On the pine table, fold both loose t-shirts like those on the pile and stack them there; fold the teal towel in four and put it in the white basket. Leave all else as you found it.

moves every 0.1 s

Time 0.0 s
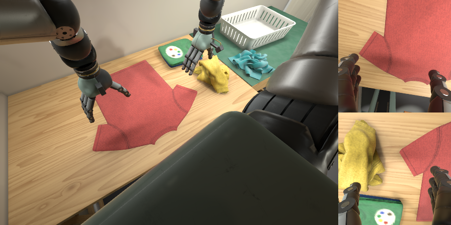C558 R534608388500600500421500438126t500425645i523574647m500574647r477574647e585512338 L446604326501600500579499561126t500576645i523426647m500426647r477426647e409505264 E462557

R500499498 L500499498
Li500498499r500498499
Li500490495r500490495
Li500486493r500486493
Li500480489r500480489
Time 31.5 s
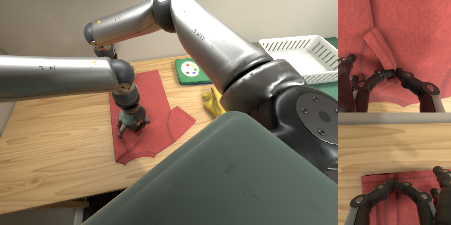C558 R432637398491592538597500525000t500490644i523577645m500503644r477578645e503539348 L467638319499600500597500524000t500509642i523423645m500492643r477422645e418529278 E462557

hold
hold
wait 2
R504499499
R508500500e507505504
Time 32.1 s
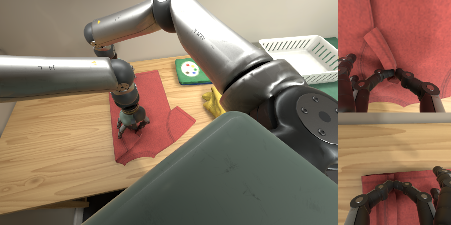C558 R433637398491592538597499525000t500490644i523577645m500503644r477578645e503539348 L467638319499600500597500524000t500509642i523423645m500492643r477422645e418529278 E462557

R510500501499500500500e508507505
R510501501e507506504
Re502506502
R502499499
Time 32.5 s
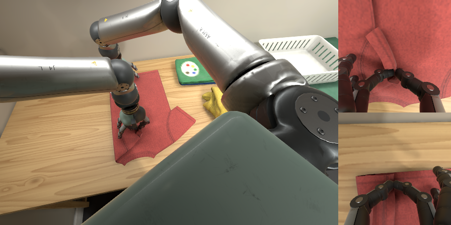C558 R436638399491592537597500525000t500490644i523577645m500503644r477578645e507540350 L467638319499600500597501524000t500509642i523423645m500492643r477422645e417529278 E462557

hold
hold
hold
R500499499501500500500t500511495i500501500 Lt500479488m500532479
Rt500508497i500507497m500491496r500506497 L500499499500499500500t500481489m500530481
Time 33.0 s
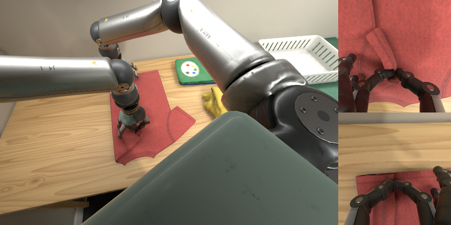C558 R437638399491592538597500525000t500490644i523578645m500503644r477578645e507541350 L467638319499600500597500525000t500509642i523423645m500492643r477422645e418529278 E462557

Rt500499500i500516491m500503500r500516492 Lt500486494i500493497m500523488r500494497
Rt500494501i500519489m500510502r500520488 Lt500498499i500486492m500507498r500486492
Ri500516490m500512503r500517489 Lt500506502i500479487m500495502r500477485
Ri500512491r500512491 Lt500507503m500493503
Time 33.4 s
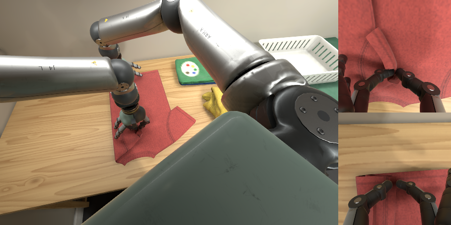C558 R437638399491592538597499525008t500486644i523598633m500512646r477598633e507541350 L467638319499600500597501525003t500512643i523407636m500491644r477405636e418529278 E462557

Rt500497501 Lt500508503i500489492m500491503r500488491
Rt500498500m500503500 Li500493495m500494502
Rt500496500m500504500 Lt500505500m500495500r500498498
Rt500496500m500504500
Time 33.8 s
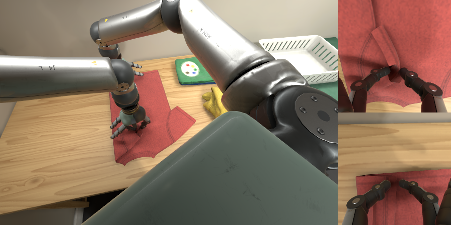C558 R437638399491592538597499525014t500483645i523602630m500515646r477602630e507541350 L467638319499600500597501525017t500518645i523398630m500484647r477398630e418529278 E462557

hold
Lr500498498
Rt500496500m500504500 Lt500504500m500497500
Lm500497500
hold
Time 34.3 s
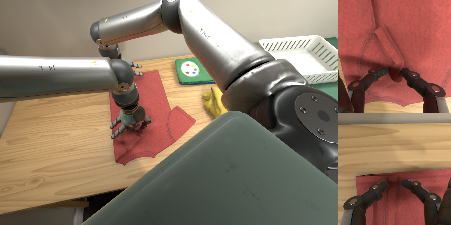C558 R437638399491592538597499525026t500478645i523602630m500521647r477602630e507541350 L467638319499600500597501525026t500523645i523397629m500479646r477399631e418529278 E462557

hold
Rt500496500m500504500 Lt500504500m500496500
Rt500496500
hold
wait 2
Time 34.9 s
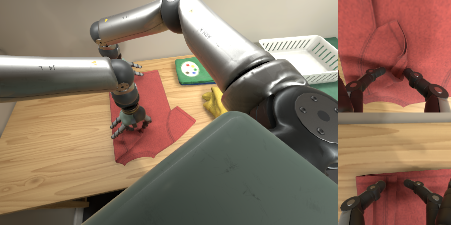C558 R437638399491592538597499525033t500474645i523602630m500525647r477602630e507541350 L467638319499600500597501525033t500526645i523397629m500475646r477399631e418529278 E462557

R500498498t500498500m500502500 Lt500502500m500498500
R500494498t500497500m500503500 L500495499t500503500m500497500
R500489499t500497500 L500489499m500497500
R500485499 L500485498
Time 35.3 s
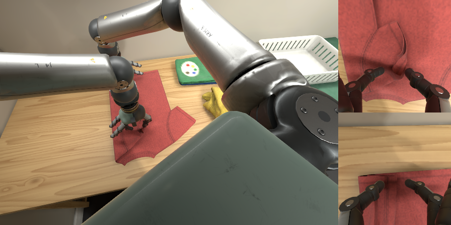C558 R437635399491592538597500525038t500471645i523602630m500527647r477602630e508539350 L467635319499600500597500525038t500529645i523397629m500473647r477399631e417527277 E462557

R500482498 L500483498
R500479498 L500480498
R500477498 L500477499
R500473499 L499474499
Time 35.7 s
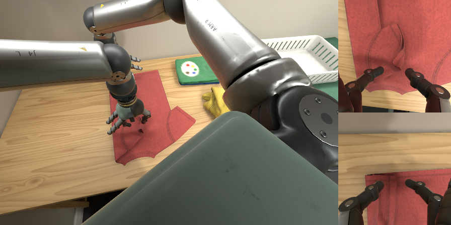C558 R436626399491592538597500525039t500471645i523602630m500528647r477602630e509535350 L467626319499600500597500525039t500529645i523397629m500472647r477399631e417522275 E462557

R500473499 L500474499
R500482499 L500483498
hold
hold
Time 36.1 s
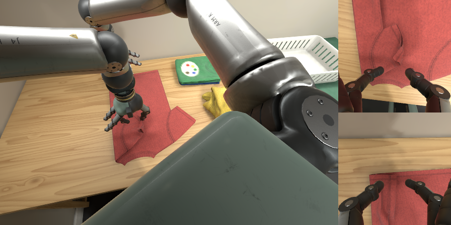C558 R436620399491592538597500525039t500471645i523602630m500528647r477602630e510531350 L467620319499600501597501525039t500529645i523397629m500472647r477399631e416518274 E462557

hold
hold
hold
R508497497 L500502498
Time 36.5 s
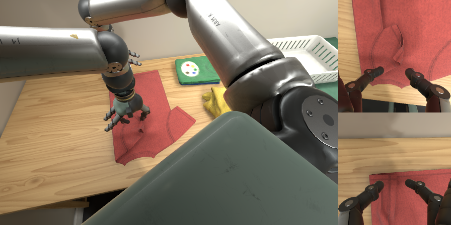C558 R437621399491592538597499525039t500471645i523602630m500528647r477602630e510531350 L467620319499600500597501525039t500529645i523397629m500472647r477399631e416518274 E462557

R515497496499500499500 L499504499
R517496497498500499500 L499505499
R517496497497500500500 L499506499
R518496497497500500500 L499506499
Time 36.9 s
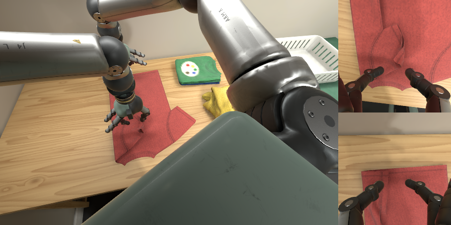C558 R444619398491593535597500525039t500471645i523602630m500528647r477602630e517529352 L466623319499600500597501525039t500529645i523397629m500472647r477399631e416520274 E462557

R518496496498500499500 L499506499
R518496496498500499500 L498506499
R519496496498500499500 L498507498499500499500
R520496497498500499500 L499507498
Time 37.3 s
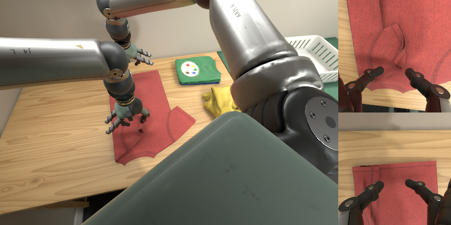C558 R453618397492594532597499525039t500471645i523602630m500528647r477602630e525528354 L466627319500600499597500525039t500529645i523397629m500472647r477399631e416522275 E462557

R521496497498500499500 L499507499500500500500
R522495496497500500500 L499507499
R523495495497500500500 L499508499
R523496495497500499500 L499508499
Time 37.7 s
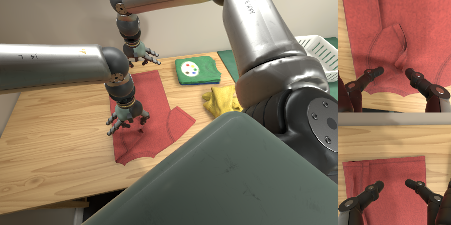C558 R462617395493596529597500525039t500471645i523602630m500528647r477602630e534526355 L465630319500600499597500525039t500529645i523397629m500472647r477399631e416524276 E462557

R524496495497500499500 L499509499
R524496494497500499500 L499509498
R524496493497500499500 L500509498
R525496493496500498500e517496499 L500510498
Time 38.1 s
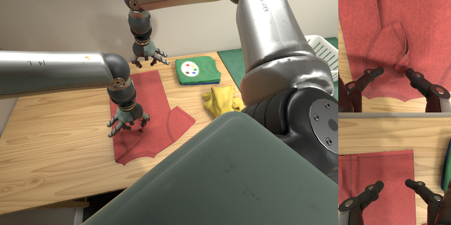C558 R473615393494597524597500525039t500471645i523602630m500528647r477602630e544526355 L465635319500600499597500525039t500529645i523397629m500472647r477399631e416527276 E462557

R524496493495500498500 L501510499
R524496492495501499500 L501509500
R524497491496501499500 L503507500
R524498491496500498500 L507504500
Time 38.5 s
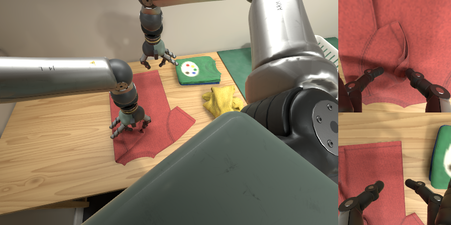C558 R482615390495598518597500525039t500471645i523602630m500528647r477602630e553525355 L466638320500600499597500525039t500529645i523397629m500472647r477399631e417530278 E462557

R523499492496500498500 L511501500
R522499492496500499500 L517500502
R522499492496500499500 L521500504
R522498493496500499500 L523499504
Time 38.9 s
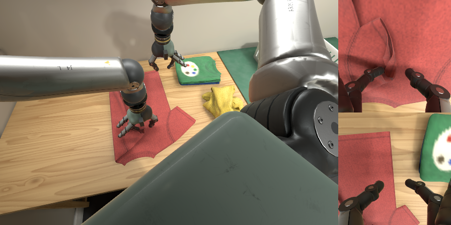C558 R494615387497599512597500525039t500471645i523602630m500528647r477602630e561526353 L474639321500600499597500525039t500529645i523397629m500472647r477399631e422531280 E462557

R522499493496500499500e513497496 L523499503
R521499493497500499500e512494495 L522500502
R519498493497500499500e512495495 L521500502
R517499494497500499500e510500497 L517499502
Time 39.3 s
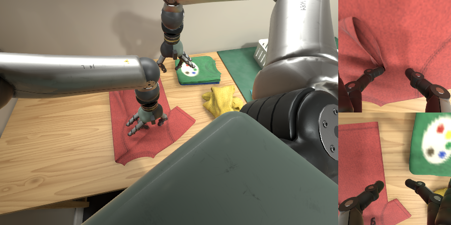C558 R502614384498600507597500525039t500471645i523602630m500528647r477602630e568524351 L484639323500600499597500525040t500529645i523397629m500472647r477399631e431533283 E462557

R515499495497500499500 L512497501
R512499495497500499500 L507492501
R509498496497500499500 L504485500
R507498496498500499500 L502481499
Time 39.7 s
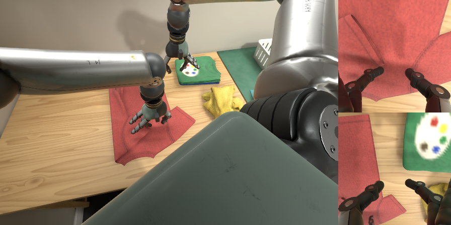C558 R507614383499600502597500525039t500471645i523602630m500528647r477602630e571525350 L487635323500600499597500525040t500529645i523397629m500472647r477399631e433531283 E462557

R507499496498500499500 L501480499
L501488499
L501495499
R500499499
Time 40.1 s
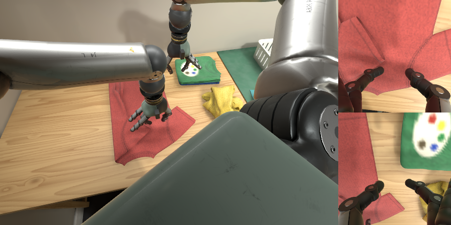C558 R509615382500600501597500525039t500471645i523602630m500528647r477602630e572526350 L487631324500600499597500525040t500529645i523397629m500472647r477399631e433528282 E462557

hold
R499499498 L497499499
R495499494500497500500 L487495499501497500500
R490499490500494500500 L476491500502494500500
R486499487500492500500 L470488500503493500500
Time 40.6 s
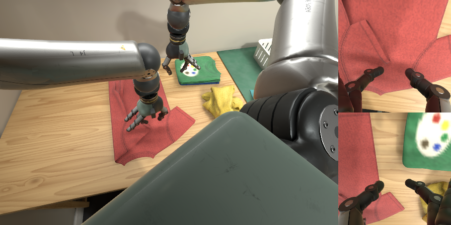C558 R507615380500600500596500529039t500471645i523602630m500528647r477602630e571525350 L481629324500600501596500529040t500529645i523397629m500472647r477399631e428527281 E462557

R485500487500492500500 L468487500503492500500
R486500487500492500500 L467486500503492500500
R487501486499491500500 L466486500502492500500
R486500486499491500500 L465487500502491500500
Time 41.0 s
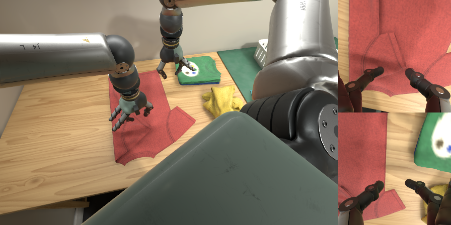C558 R501615375500600500591500541039t500471645i523602630m500528647r477602630e567525351 L468623325500600505591498540040t500529645i523397629m500472647r477399631e417523276 E462557

R484500485500491500500 L462487500503490501500
R482500484500490500500 L460489501504490501500
R481500483500490500500e483494502 L460492502503490501500
R480501482500490500500 L458495503503491501500e481496486
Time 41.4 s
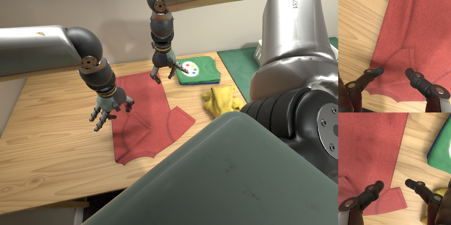C558 R493616369500600500584500554039t500471645i523602630m500528647r477602630e561522352 L450619326498600509584497554040t500529645i523397629m500472647r477399631e405520269 E462557

R479501482500491500500 L457498503503491502500
R478500480500491500500 L456499504502491503500
R477501479500491500500 L456500505502491504500
R476501480500491500500 L456499506503491504500
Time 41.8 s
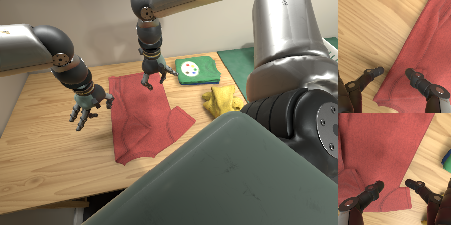C558 R485616362501600500577499564039t500471645i523602630m500528647r477602630e552521354 L434619329494599512577497563040t500529645i523397629m500472647r477399631e398519264 E462557

R475500479500491501500 L456499506503491504500
R476500479500492501500 L457499506502491504500
R476501479500492500500 L458499506502491504500
R476501480500492500500 L460499507502492504500
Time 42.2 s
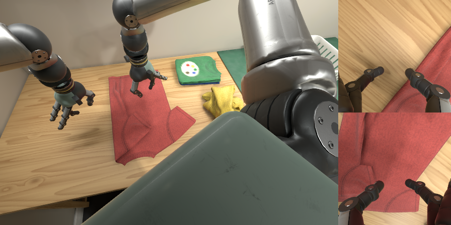C558 R472617352500600500566500575039t500471645i523602630m500528647r477602630e541520354 L412619333485598514566499575040t500529645i523397629m500472647r477399631e394520260 E462557

R477501481500492500500e474495497 L462500506502492503500
R478500482500492500500 L463500506503493503500
R480499483500493500500 L465499505503493503500
R481500483499494500500 L467499505502493503500
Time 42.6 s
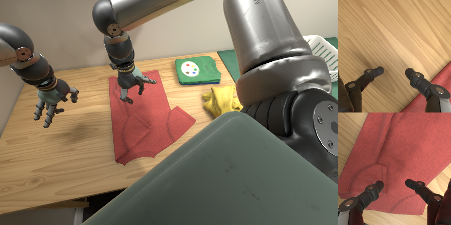C558 R464617346501600500558499581039t500471645i523602630m500528647r477602630e531518352 L397619336480597515559499581040t500529645i523397629m500472647r477399631e392521259 E462557

R482501484500494501500 L469499505501494503500
R483501485500494501500 L469499505502494503500
R485500487500494500500 L473499504502494503500
R490499491 L483499502
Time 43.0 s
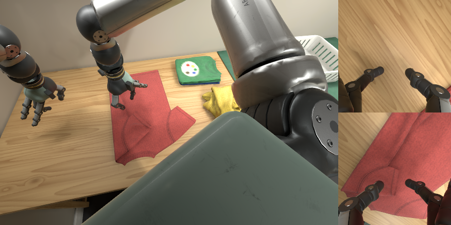C558 R455618339500600500549500587039t500471645i523602630m500528647r477602630e523519351 L382619339474595515550500587040t500529645i523397629m500472647r477399631e392523259 E462557

R497499496
L501499499
hold
hold
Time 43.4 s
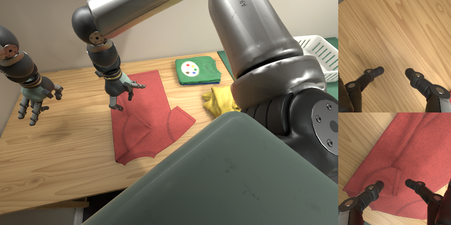C558 R454618338500600500549500587039t500471645i523602630m500528647r477602630e521519351 L380619339473595515549500587040t500529645i523397629m500472647r477399631e392524260 E462557

hold
R500500499
R501500500
R501500500
hold
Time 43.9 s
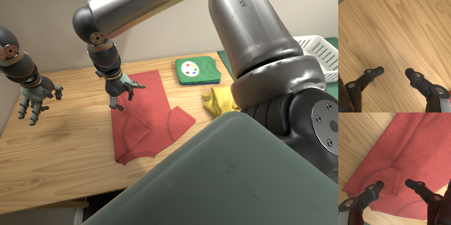C558 R454618338500600500549500587039t500471645i523602630m500528647r477602630e522519351 L380619339473595515549500587040t500529645i523397629m500472647r477399631e392524260 E462557

hold
B500501497
B500503490
B501506479
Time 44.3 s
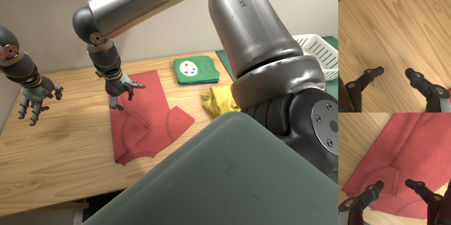C558 R454618338500600500549500587039t500471645i523602630m500528647r477602630e521519351 L380619339473595515549500587040t500529645i523397629m500472647r477399631e392524259 E462557

B502510468
B503513458
B503515449
B503518440
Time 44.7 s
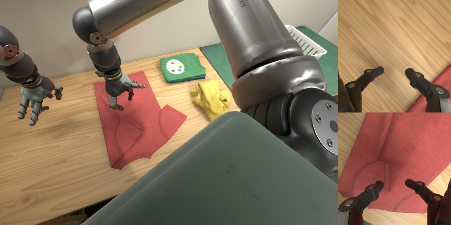C558 R454618338500600500549500587039t500471645i523602630m500528647r477602630e520519352 L380619339474595515549500587040t500529645i523397629m500472647r477399631e392524257 E462557

B504520433
B504521428
B505522424
B505523423
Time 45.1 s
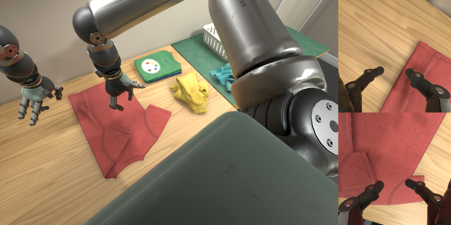C558 R454618338500600500549500587039t500471645i523602630m500528647r477602630e519519352 L380619340473595515549500587040t500529645i523397629m500472647r477399631e392524257 E462557

B505523423
B505523423
B505522426
B504520432
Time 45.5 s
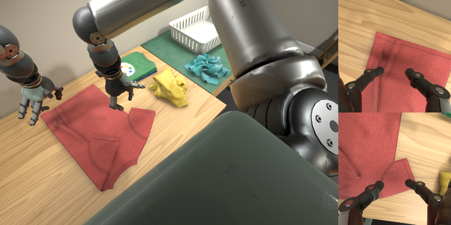C558 R454618338500600500549500587039t500471645i523602630m500528647r477602630e519519352 L381619339473595515549500587040t500529645i523397629m500472647r477399631e392524257 E462557

B503519437
B503517445
B503514454
B502510464
